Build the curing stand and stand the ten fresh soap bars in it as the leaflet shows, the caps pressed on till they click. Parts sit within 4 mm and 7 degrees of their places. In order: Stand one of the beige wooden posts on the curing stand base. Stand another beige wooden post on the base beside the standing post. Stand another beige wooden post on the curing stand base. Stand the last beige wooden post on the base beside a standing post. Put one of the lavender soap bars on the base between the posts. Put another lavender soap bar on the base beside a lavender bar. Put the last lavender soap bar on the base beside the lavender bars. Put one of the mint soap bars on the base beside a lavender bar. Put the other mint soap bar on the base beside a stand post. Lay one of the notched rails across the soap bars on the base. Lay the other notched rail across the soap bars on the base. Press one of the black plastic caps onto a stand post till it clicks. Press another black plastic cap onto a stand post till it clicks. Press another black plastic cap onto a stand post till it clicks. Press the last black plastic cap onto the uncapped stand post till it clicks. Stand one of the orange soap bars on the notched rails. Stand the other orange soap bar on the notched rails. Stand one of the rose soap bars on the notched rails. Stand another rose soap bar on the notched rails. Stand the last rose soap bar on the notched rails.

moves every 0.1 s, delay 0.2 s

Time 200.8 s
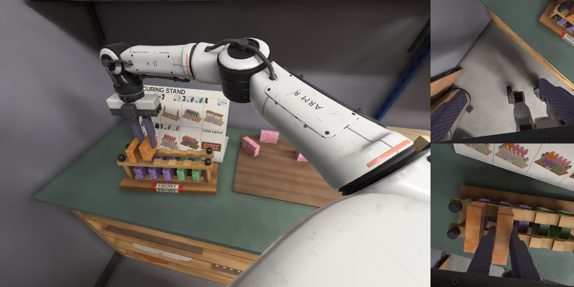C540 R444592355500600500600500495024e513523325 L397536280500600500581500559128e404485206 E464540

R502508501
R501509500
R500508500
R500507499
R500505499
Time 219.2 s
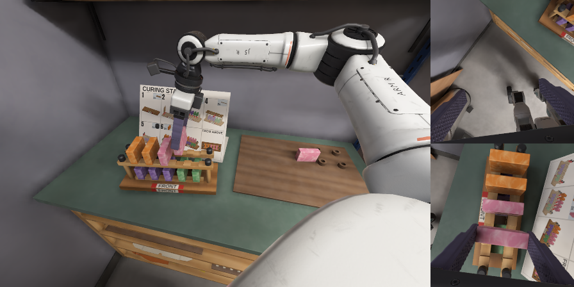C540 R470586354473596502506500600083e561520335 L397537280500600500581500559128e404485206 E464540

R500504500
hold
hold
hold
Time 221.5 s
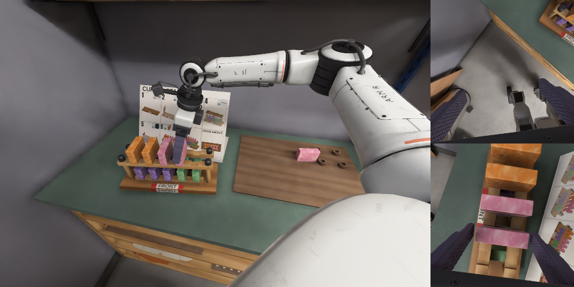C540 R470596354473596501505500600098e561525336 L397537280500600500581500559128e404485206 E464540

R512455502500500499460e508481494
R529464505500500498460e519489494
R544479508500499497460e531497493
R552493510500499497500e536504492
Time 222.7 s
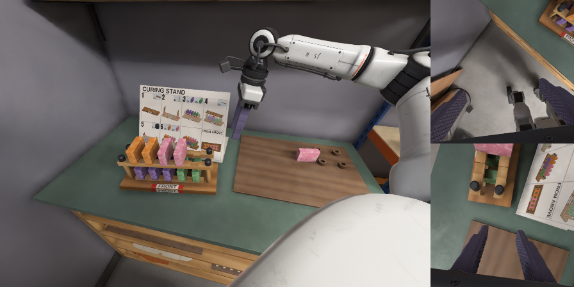C540 R520585364482598501504500600049e594527325 L397537280500600500581500559128e404485206 E464540

R551519510500499496500
R551519510500500496500
R551518510500500496500
R551518510500500496500
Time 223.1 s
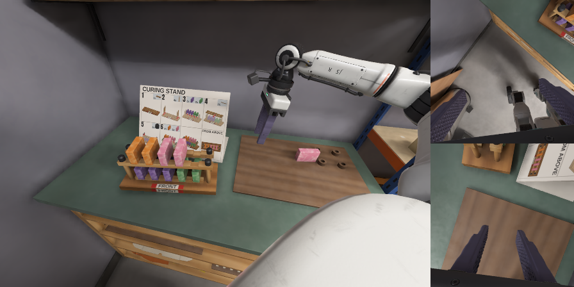C540 R543594368487599500503500600049e605534318 L397537280500600500581500559128e404485206 E464540

R552519509500500496500
R552519509500500497500
R551519510500500497500
R551519510500500496500
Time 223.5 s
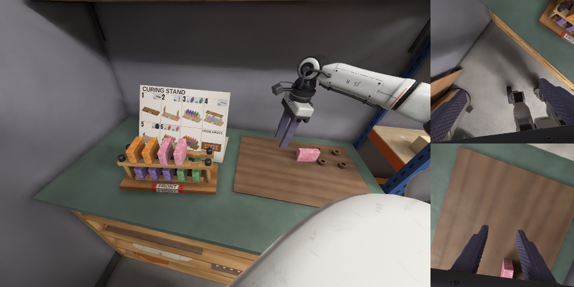C540 R566602372492600500503500600049e612539311 L397537280500600500581500559128e404485206 E464540

R550518510500500496500
R546516509501500496500e503505494
R540515508501500497500e501505496
R531511506500500498500e500502499
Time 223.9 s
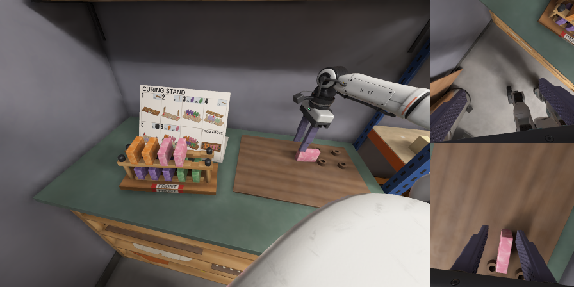C540 R588610377497600499502501600049e615541306 L397537280500600500581500559128e404485206 E464540

R521507504500500498500e499500500
R510504502e500501499
hold
R501500500
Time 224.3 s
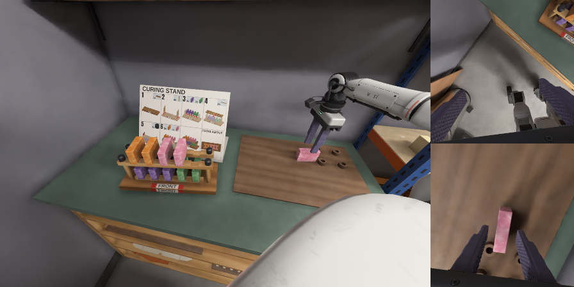C540 R600615379500600500502500600049e616542306 L397536280500600500581500559128e404485206 E464540

hold
R500501500
R500506500
R500512499
R500517500
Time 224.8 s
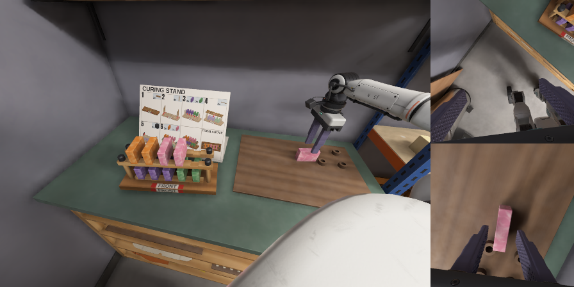C540 R601615379500600500502500600049e616542306 L397536280500600500581500559128e404485206 E464540

R499520500
R500516500
R500510500
R500505500
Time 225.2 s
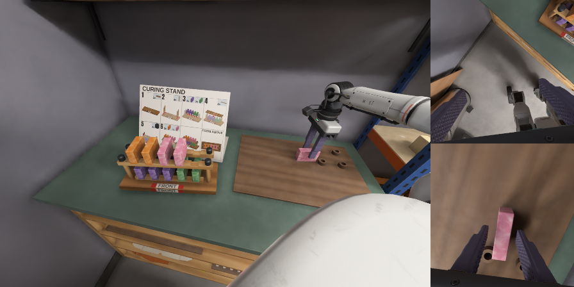C540 R601623379500600500502500600049e615542306 L397536280500600500581500559128e404485206 E464540

hold
R500500500
hold
R500500500500500500460
R500500500500500500460
R500500500500500500460
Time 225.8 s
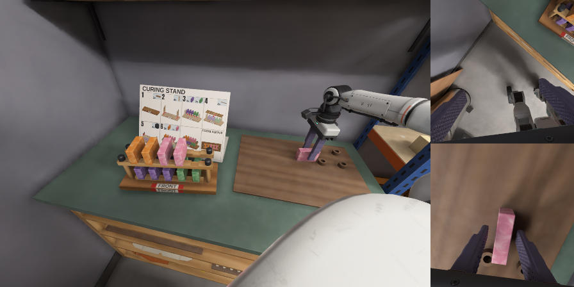C540 R601625379500600500502500600049e615542307 L397536280500600500581500559128e404485206 E464540

R500500500500500500460
R500500500500500500476
hold
R500498500
R499488500
R496477500500499500500
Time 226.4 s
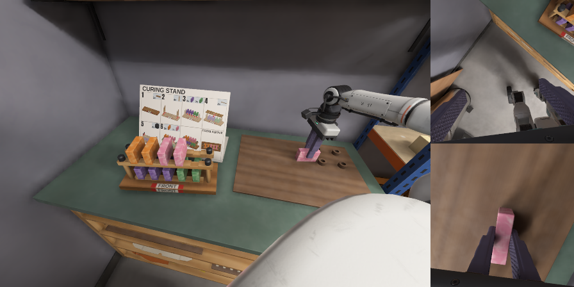C540 R601625379500600500502500600024e615542307 L397536280500600500581500559128e404485206 E464540

R483471497500494500500
R468471493500488500500
R458477491500484500500
R454483490500483500500
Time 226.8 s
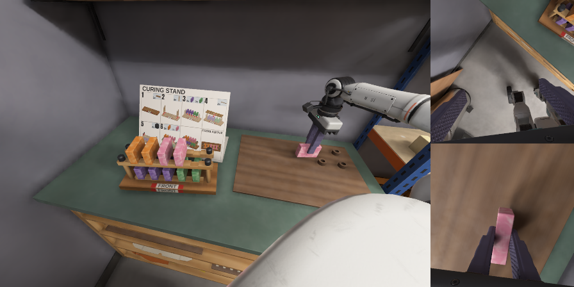C540 R597616378500600500498500600024e616542306 L397536280500600500581500559128e404485206 E464540

R452486489499482500500
R452486490499482500500
R452486490499482501500
R453486490500482501500
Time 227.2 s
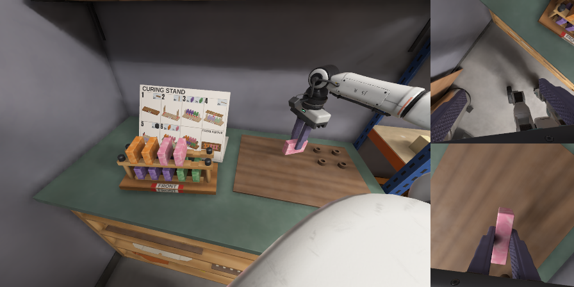C540 R578608374501600501473500596024e614541308 L397536280500600500581500559128e404485206 E464540

R453486489500482500500e484489516
R452485490500482500500e481485517
R452485490500482501500e479484518
R453485490499482501500
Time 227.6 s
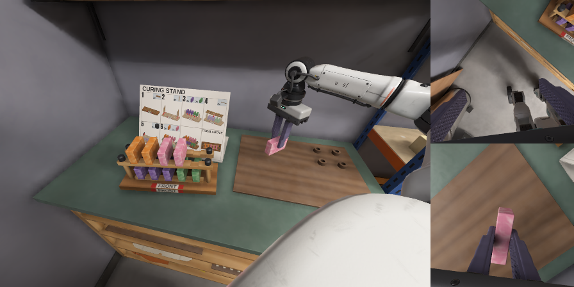C540 R557602369501600500447500585024e608538315 L397537280500600500581500559128e404485206 E464540

R453486490499483500500
R453486490500483500500
R453486490500482501500
R453485490500482501500
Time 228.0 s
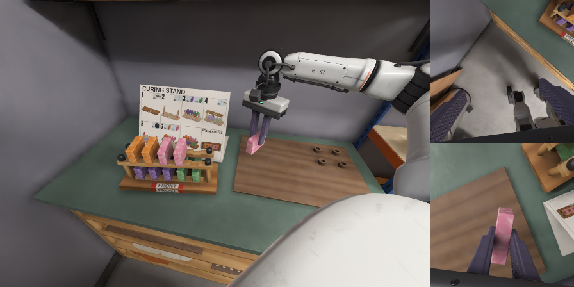C540 R535595365501600500426501567024e597530323 L397536280500600500581500559128e404485206 E464540

R453485490500482501500
R452486490500482500500
R452486490500482500500
R453487490500483501500e461486508
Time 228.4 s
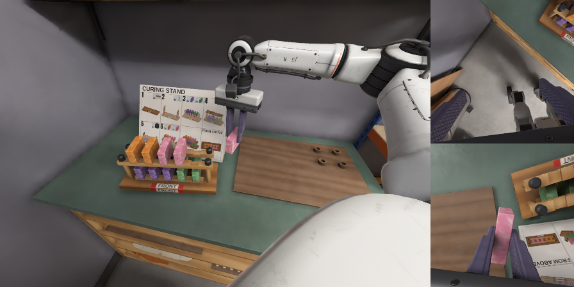C540 R514589360500600500410500544024e583524330 L397536280500600500581500559128e404485206 E464540

R454492490500483501500
R456499491500483501500
R468511493500488501500
R481519496501493501500
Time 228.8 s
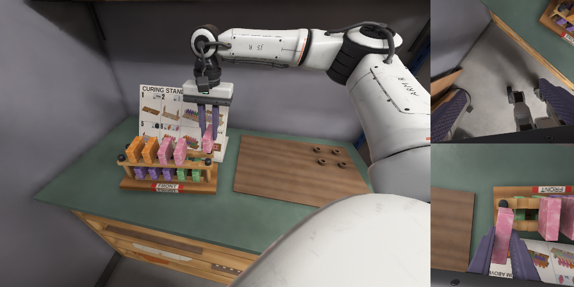C540 R493584356500600500402500518024e565519334 L397536280500600500581500559128e404485206 E464540

R492520499
R498515500500499500500
R500507500
R500502500
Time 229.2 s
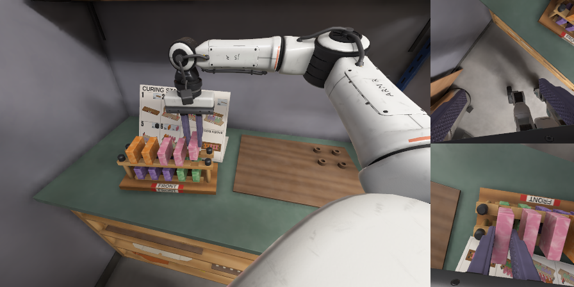C540 R483591353500600500400500505024e557521336 L397536280500600500581500559128e404485206 E464540

hold
hold
R501504500
R501508500
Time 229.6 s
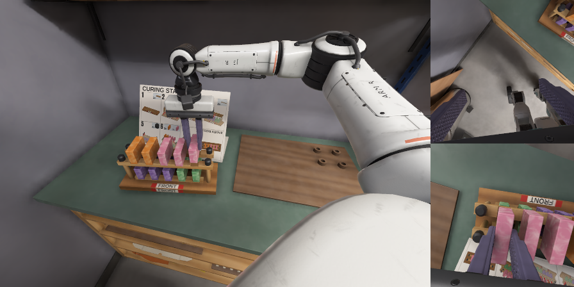C540 R483593353500600500400500505024e556522336 L397536280500600500581500559128e404485206 E464540

R500509500
R500508500
R500506499
R500505499499500501500
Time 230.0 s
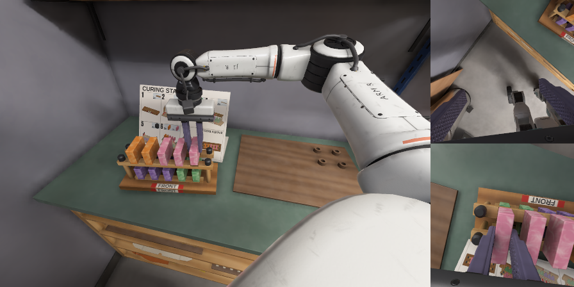C540 R484596353500600500400500505024e556523336 L397536280500600500581500559128e404485206 E464540

R500503500
R500501500500500500500
hold
hold
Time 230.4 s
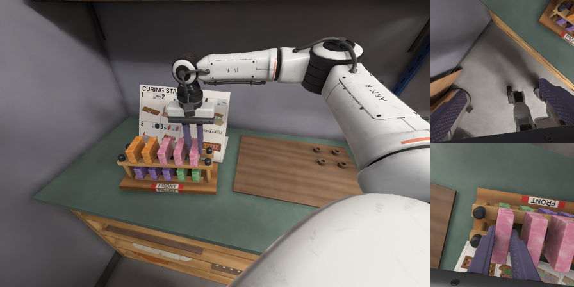C540 R483597353499600500400499505024e557524336 L397536280500600500581500559128e404485206 E464540

R500502500500500500515
hold
hold
hold
hold
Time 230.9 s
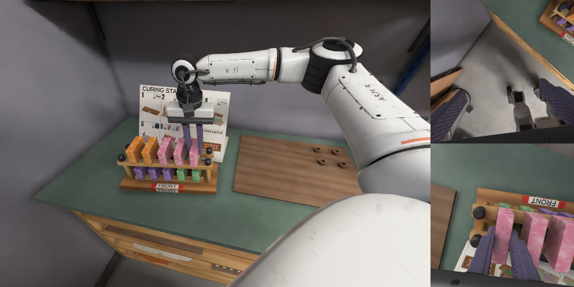C540 R483597353500600500400500505025e557524336 L397536280500600500581500559128e404485206 E464540

hold
R501497500
R500489500
R500479500500500500540
R504468501500500500540e504484496
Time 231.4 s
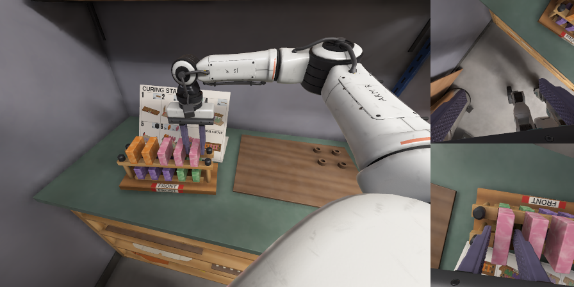C540 R484598353500600500400500505039e557524336 L397536280500600500581500559128e404485206 E464540

R510461502500500500540
R524468503500500500540
R538479506499500500540
R546489507499500500540
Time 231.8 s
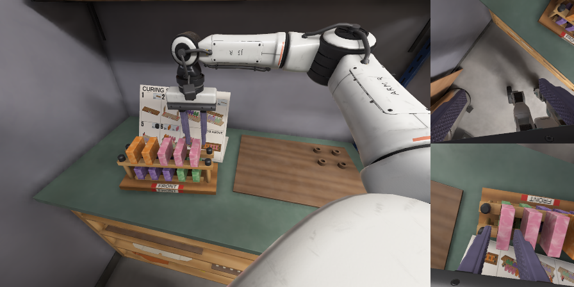C540 R486585354500600500400500505039e559519335 L397536280500600500581500559128e404485206 E464540

R547496507500500500540
R547498507500500499540
R548499507500500499540
R547499507500500499523
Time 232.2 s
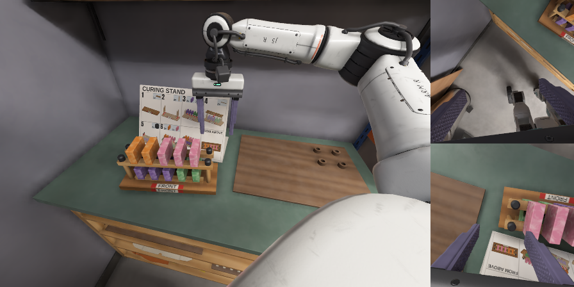C540 R504579357499600500400499505083e576520332 L397536280500600500581500559128e404485206 E464540

R545499507e530508486
R538499505e525507487
R529500504e518506490
R516500503
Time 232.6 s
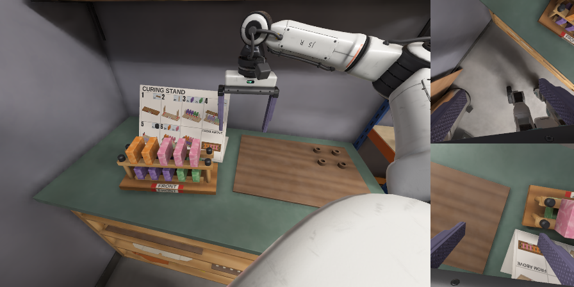C540 R525578360499600500400499505128e591525326 L397536280500600500581500559128e404485206 E464540

hold
hold
hold
hold
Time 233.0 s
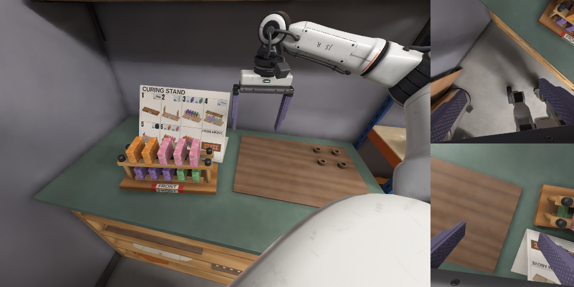C540 R533578361500600500400500505128e596527323 L397537280500600500581500559128e404485206 E464540

hold
hold
hold
hold
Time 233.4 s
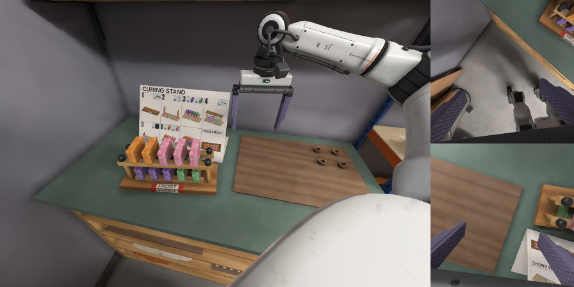C540 R533578361500600500400500505128e596527323 L397537280500600500581500559128e404485206 E464540

hold
hold
hold
hold
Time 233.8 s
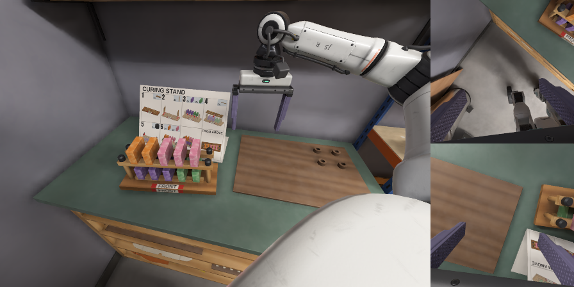C540 R533578361500600500400500505128e596527323 L397537280500600500581500559128e404485206 E464540

done
